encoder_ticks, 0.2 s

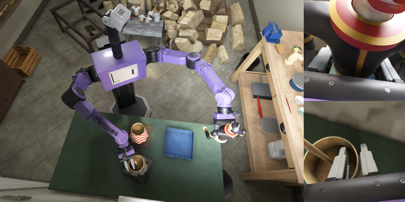R joints 131 14 25 94 53 36 91, 690 -185 202, 76 -9 -64, -4 -100 9, 26. L joints 111 45 83 55 96 56 -29, 769 333 429, 79 -31 -53, -37 -93 0, 72. Torso joints 757. Base. Camera 802 -124 1277, -39 20 -90, 41 91 3
3542,2205,2331,3122,2655,2455,3084,26,3313,2558,2989,2679,3137,2686,1713,72,757,0,0,2048

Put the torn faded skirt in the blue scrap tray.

3543,2206,2330,3123,2656,2455,3083,2,3314,2559,2988,2682,3136,2685,1715,62,757,0,0,2048
